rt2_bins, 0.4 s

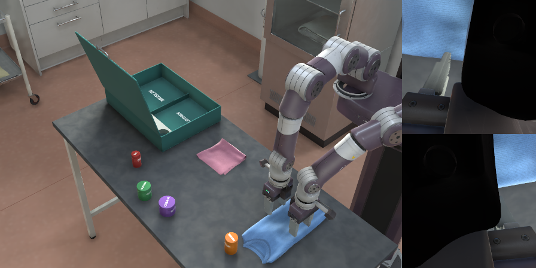R 409 -240 53, -1 1 -100, 98 -21 -1, 56. L 435 -128 54, 0 0 -100, -98 20 0, 56. Base. Camera 1388 226 1317, -58 -47 -66, -63 78 0

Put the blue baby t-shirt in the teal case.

0 129 130 104 128 128 128 103 127 130 104 128 128 128 103 128 128 128
